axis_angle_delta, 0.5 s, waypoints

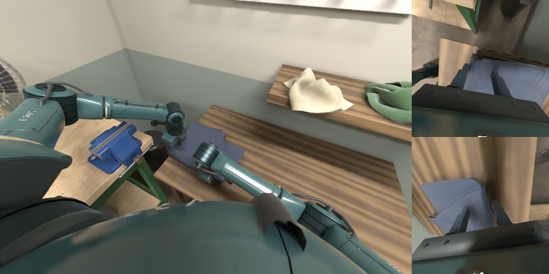R 399 102 839, 31 -4 -95, -94 15 -31, 51. L 450 301 844, -1 13 -99, 99 -14 -3, 50. Base. Head 20 49. Camera 103 27 1397, 62 23 -75, 34 -94 0

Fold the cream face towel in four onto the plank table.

right position: -0.2 -0.4 2.0; rotation: -0.27 0.92 0.29 0.4; gripper: 5.4
left position: 0.1 -0.6 2.0; rotation: -0.29 0.86 -0.43 0.4; gripper: 5.4
base: 0.0 0.0 0.0
head: -0.9 0.0
